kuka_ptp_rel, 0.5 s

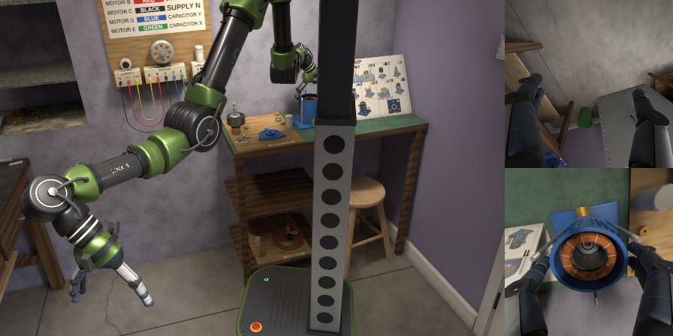R joints 93 5 88 -36 -77 -110, -2 -659 125, 3 -1 -100, 94 35 2, 112, tips 0 -65 145, 12 64 147, -12 64 147. L joints 60 33 62 -37 -112 -69, 298 723 209, 0 0 -100, -100 0 0, 126, tips 0 75 145, 12 -74 147, -12 -74 147. Torso joints 817. Base. Camera -110 1235 806, 19 -85 -49, -98 -19 -5

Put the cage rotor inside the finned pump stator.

R: PTP_REL {A1 -0.02, A2 0.12, A3 4.60, A4 0.46, A5 -3.88, A6 -2.75}
R: GRIP(111.8)
L: PTP_REL {A1 -0.01, A2 -0.03, A3 0.07, A4 -0.01, A5 -0.03, A6 -0.02}
